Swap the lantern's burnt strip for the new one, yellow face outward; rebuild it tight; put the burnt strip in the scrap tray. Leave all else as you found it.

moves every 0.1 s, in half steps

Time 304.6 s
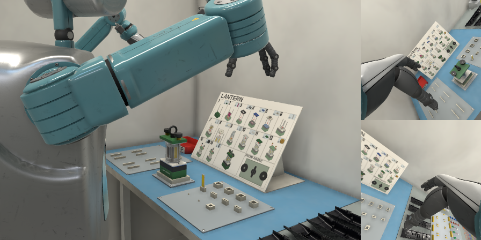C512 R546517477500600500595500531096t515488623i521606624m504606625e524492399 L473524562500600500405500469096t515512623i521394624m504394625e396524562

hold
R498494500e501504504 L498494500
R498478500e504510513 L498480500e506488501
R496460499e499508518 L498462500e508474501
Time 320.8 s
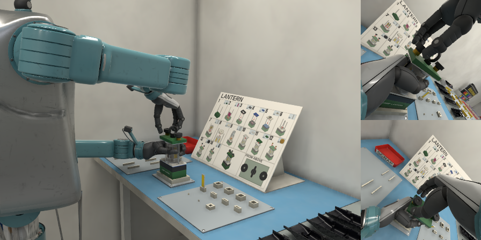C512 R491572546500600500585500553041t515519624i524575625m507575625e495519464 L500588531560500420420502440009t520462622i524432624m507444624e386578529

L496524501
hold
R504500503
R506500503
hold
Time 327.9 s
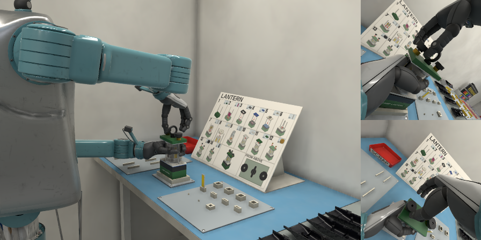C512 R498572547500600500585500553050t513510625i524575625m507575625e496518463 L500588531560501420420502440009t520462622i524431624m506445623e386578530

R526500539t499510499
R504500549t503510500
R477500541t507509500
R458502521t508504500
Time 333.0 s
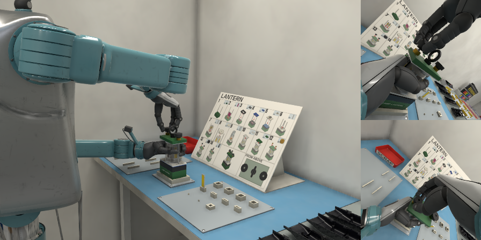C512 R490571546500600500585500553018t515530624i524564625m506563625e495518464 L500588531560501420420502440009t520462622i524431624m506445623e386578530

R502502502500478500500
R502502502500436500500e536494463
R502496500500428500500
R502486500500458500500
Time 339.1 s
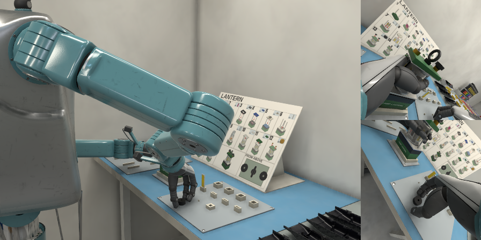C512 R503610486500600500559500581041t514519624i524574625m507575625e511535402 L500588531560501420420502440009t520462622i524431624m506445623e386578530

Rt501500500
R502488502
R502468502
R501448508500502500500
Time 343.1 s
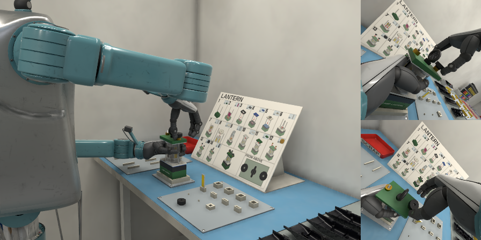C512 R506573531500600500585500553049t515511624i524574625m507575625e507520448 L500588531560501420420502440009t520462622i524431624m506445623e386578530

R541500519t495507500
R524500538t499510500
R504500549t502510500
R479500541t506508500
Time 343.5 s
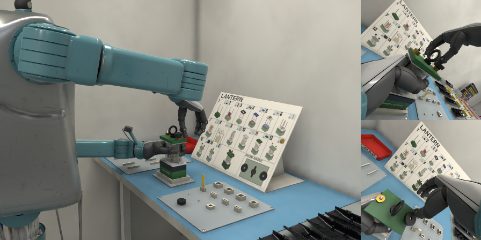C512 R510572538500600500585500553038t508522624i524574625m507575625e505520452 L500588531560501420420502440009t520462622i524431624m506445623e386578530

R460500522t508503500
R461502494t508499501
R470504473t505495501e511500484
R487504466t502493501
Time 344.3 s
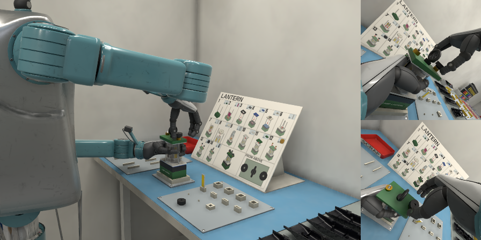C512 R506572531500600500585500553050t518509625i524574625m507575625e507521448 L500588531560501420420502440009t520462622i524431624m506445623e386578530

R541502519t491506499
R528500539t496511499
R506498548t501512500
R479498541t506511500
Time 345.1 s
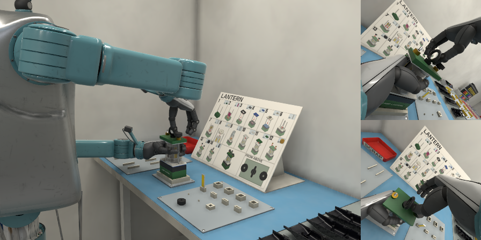C512 R503572536500600500585500553033t520526623i524574625m507575625e504520453 L500588531560501420420502440009t520462622i524431624m506445623e386579530

R500502465t499491501
R496502473t496492501
R491500480t493494501
R491498490t493497500
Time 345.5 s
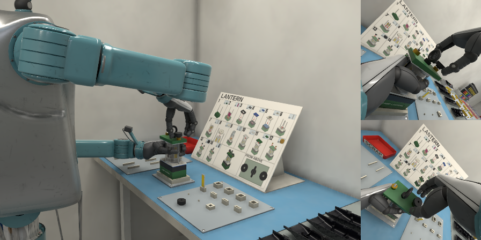C512 R501572531500600500585500553043t517517625i524574625m507575625e506520449 L500588531560501420420502440009t520462622i524431624m506445623e386579530

Rt497500500
R500502502500500500500t499502500
hold
hold
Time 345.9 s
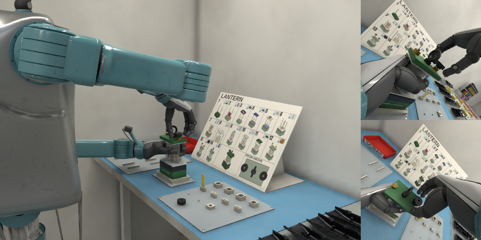C512 R501572531500600500585500553042t515518625i524574625m507575625e507521449 L500588531560501420420502440009t520462622i524431624m506445623e386579530

R511502508
R520504511
R531504507
R536502500
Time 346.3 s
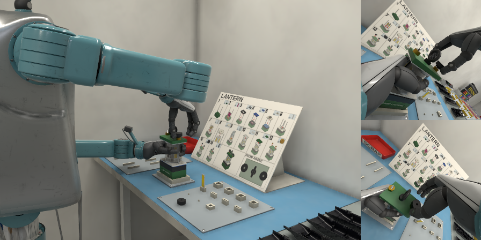C512 R504572532500600500585500553047t516513625i524574625m507575625e506521449 L500588531560501420420502440009t520462622i524431624m506445623e386579530

R542502505t500504499
R539502519t499509499
R526500539t501513499
R506498550t505514499
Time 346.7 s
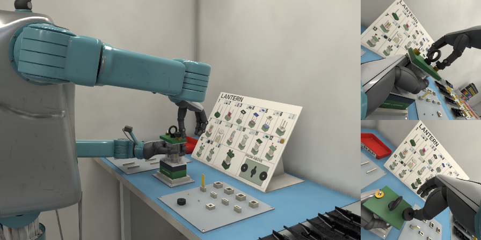C512 R511572536500600500585500553041t509519624i524574625m507575625e506520450 L500588531560501420420502440009t520462622i524431624m506445623e386579530

R477500541t509510500e478492537
R458502519t508503500
R463502492t502498501
R474502473t499495501
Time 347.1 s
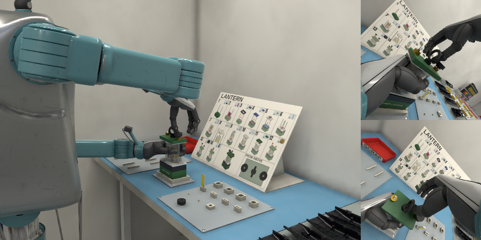C512 R503572538500600500585500553036t517523624i524574625m507575625e503520454 L500588531560501420420502440009t520462622i524431624m506445623e386578530

R491502466
R505502468t497495500
R523502473
R537502484t493498500
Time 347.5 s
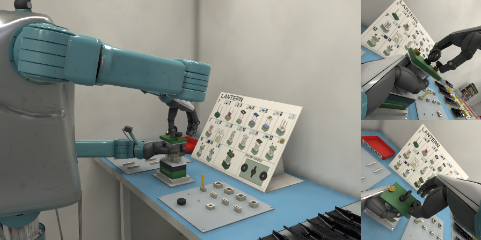C512 R504572532500600501585500553046t519513625i524574625m507575625e506520449 L500588531560501420420502440009t520462622i524431624m506445623e386578530

R544502501
R541500519t494507499
R526500539t498511499
R506500550t503512499
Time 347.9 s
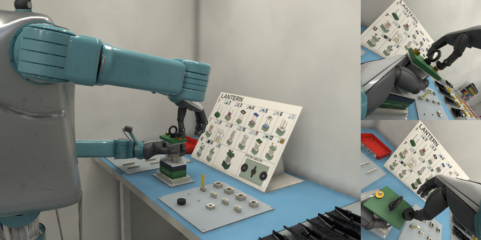C512 R511572535500600500585500553043t506517623i524574625m507575625e506520450 L500588531560501420420502440009t520462622i524431624m506445623e386578530

R479500541t507509500
R460500522t509504500e484496524
R459502493t508499501e499494504
R472502473t505497501e510500486
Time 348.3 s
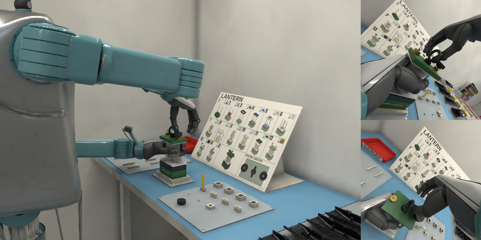C512 R503572538500600500585500553035t517524624i524574625m507575625e503519454 L500588531560501420420502440009t520462622i524431624m506445623e386578530

R489502466t502496501
R505502468t499495501
R522502475t496494501
R537502484t493496500
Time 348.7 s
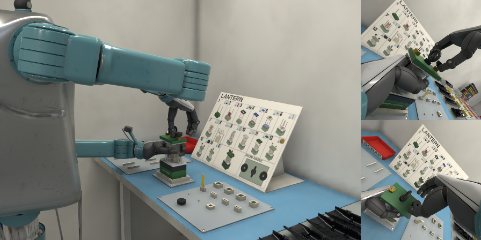C512 R504572532500600501585500553045t522514625i524574625m507575625e506520449 L500588531560501420420502440009t520462622i524431624m506445623e386578530

R545502499t491500500
R543502519t491506499
R530500539t494512499
R508500550t501515499
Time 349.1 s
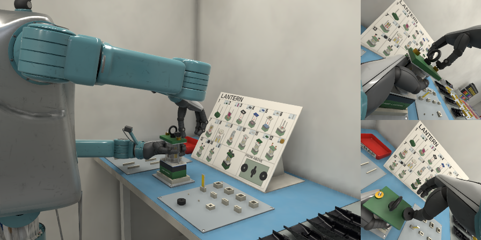C512 R511572536500600500585500553043t509517624i524574625m507575625e506520450 L500588531560501420420502440009t520462622i524431624m506445623e386578530

R479500541t505509500
R462502520t505504500
R463502492t504500500e500498502
R474502473t503497501
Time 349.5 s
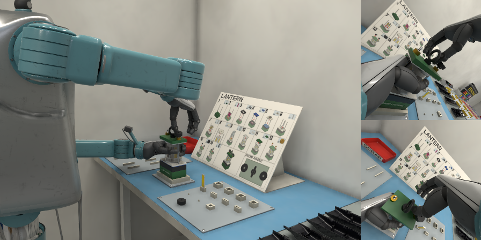C512 R503572538500600500585500553036t516523624i524574625m507575625e503520454 L500588531560501420420502440009t520462622i524431624m506445623e386578530

R491500466t501496501
R501502468t498495501
R498500475t496498500
R488498484
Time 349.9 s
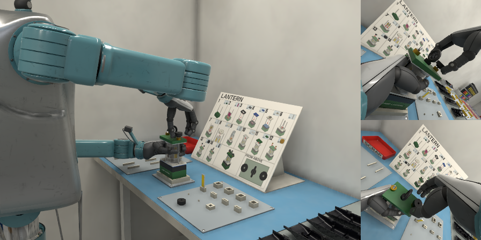C512 R502571532500600501585500553042t515517625i524574625m507575625e506520449 L500588531560501420420502440009t520462622i524431624m506445623e386578530

R489498494
Rt500501500
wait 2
R500500500t501506500i500496500m499495500
R498500498
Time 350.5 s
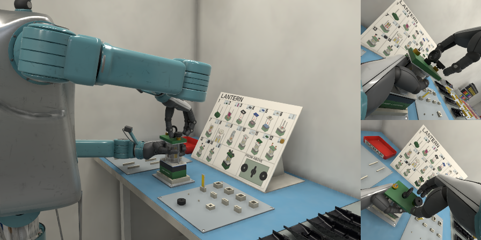C512 R500571531500600500585500553039t515519625i524574625m507574625e506520449 L500588531560501420420502440009t520462622i524431624m506445623e386578530

Rt500506500i500496500m500495500
Rt500505500i500496500m500495500
Rt500505500i500496500m500495500
Rt500505500i500496500m500495500
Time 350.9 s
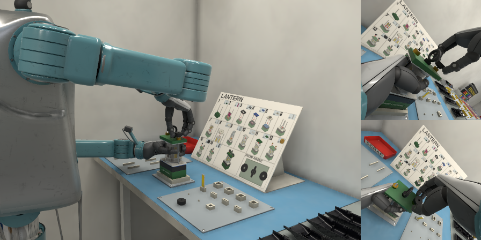C512 R500571530500600500585500553028t515526625i524569625m506568625e506520449 L500588531560501420420502440009t520462622i524431624m506445623e386578530

Rt500506500i500496500m500495500
Rt500505500i500496500m500495500
Rt500500499i500496500m500499499
Rt500504499i500499500m500498499
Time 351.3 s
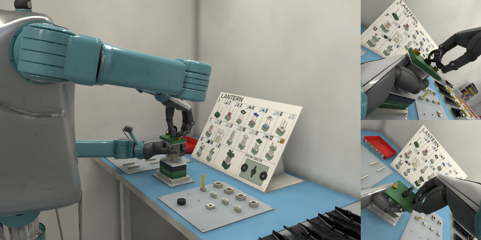C512 R500571530500600500585500553020t515529625i524565625m506563626e506520449 L500588531560501420420502440009t520462622i524431624m506445623e386578530

Rt500510497i500498499m500496498
Rt501515496i499497499m500494498
Rt501511497m500495498
hold
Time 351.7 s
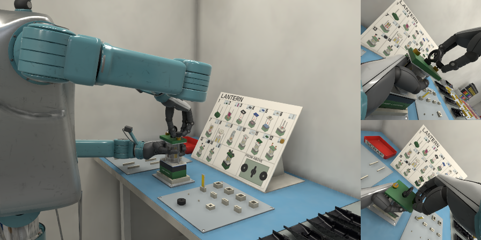C512 R500571530500600500585500553018t515531624i524565625m506563625e506520449 L500588531560501420420502440009t520462622i524431624m506445623e386578530

R502500502
R502500502500478500500
R502500502500436500500
R502496502500428500500e528484452
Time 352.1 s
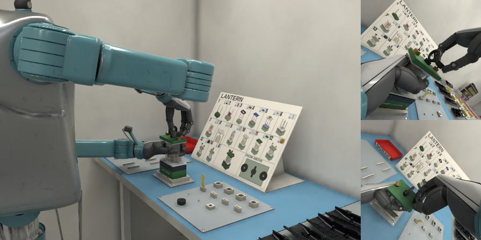C512 R500571530500600500573500569018t515531624i523565625m506563625e509520445 L500588531560501420420502440009t520462622i524431624m506445623e386578530

R502486502500458500500t501511497
R502480502t501512497i500495499m500494498
R502478502
R502484500i499495498
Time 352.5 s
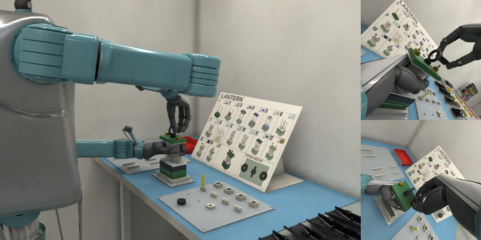C512 R500567530500600500559500581018t515531624i524565626m507563625e511516441 L500588531560501420420502440009t520462622i524431624m506445623e386579530

hold
hold
Rt501509498i499496499m499495498
hold
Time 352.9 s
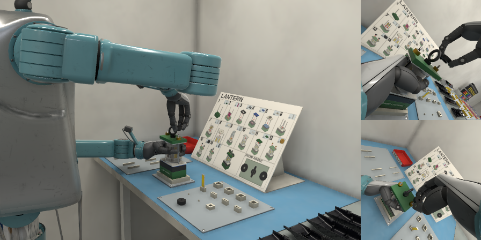C512 R500566530500600500559500581018t515531624i523565625m506563625e511516441 L500588531560501420420502440009t520462622i524431624m506445623e386579530

R502500498 Lt499482493i499506499m499509496
R500500476 L496518499t499494498i500502500m500503499
R496500449 L498510500t500501500i500499500m500499500e495498505
R494504428 L498504500t499501500i500499500m500499500
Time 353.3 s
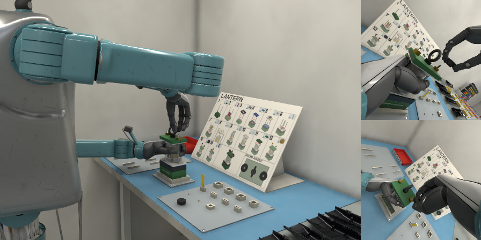C512 R500566525500600500559500581018t516531625i523565625m506563625e513516437 L500589531560501420420501440013t521464622i524430624m507444624e385578531

R493514422 L500496500t499500500i500499500m500498500
R492538426t500510497i500495499m500494498 L500494500t499501500i500498500m500498500
R493562434t500509497m500495498 Lt499506500i500494500m500492500
R493584444e500538449 Lt497517502i499486501m500479501
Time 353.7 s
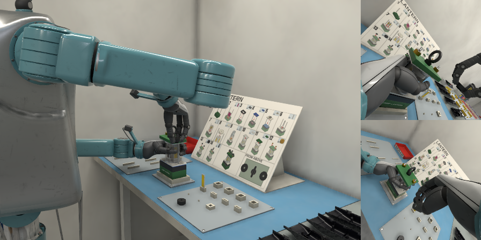C512 R498573510500600500559500581018t515531624i524565625m506563625e516521423 L500588531560500420420500440019t520468623i524427624m507440624e385578531

R494596452e495544459 Lt495525501i499479501m500476501
R493602458i499496499e490550462 Lt496519501i500486501m500482501
R492602460e485552465 Li500495500
R496592465e484548471 Li500503500
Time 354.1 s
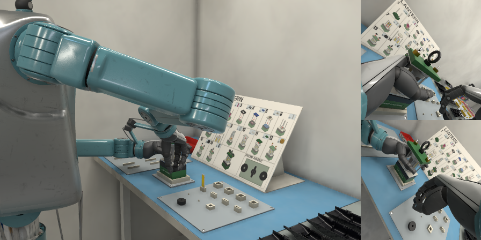C512 R497591502500600500559500581018t515531624i524565625m506563625e514530415 L500588531560500420420500440061t516489624i524409625m507417625e385578531

R496580473e485540479 Li500504500m500499500
R498562486 Li500505500
R499544496 Li500504500
R500534500 L497496506500506500500
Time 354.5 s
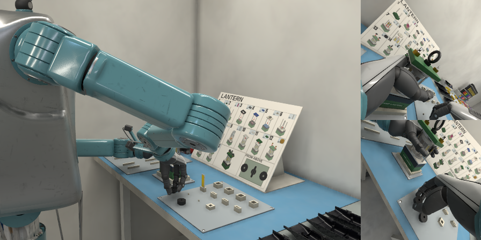C512 R496607497500600500559500581018t515531624i524565625m506563625e511537413 L500588531560500420420500440061t515491624i524414625m507416625e385578531

R500528500 L494490513500510500500
R500516500 L493488519500512500500
L491492519500512500500
L489494520500508500500
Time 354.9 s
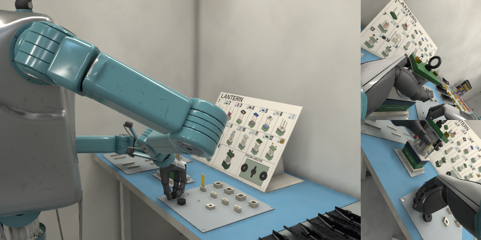C512 R496610497500600500559500581018t515531624i524565625m506563625e510539413 L498586534554500416416500446061t515491624i524415625m507416625e386577536

L486496524
L486498526
L486500524
L491502517
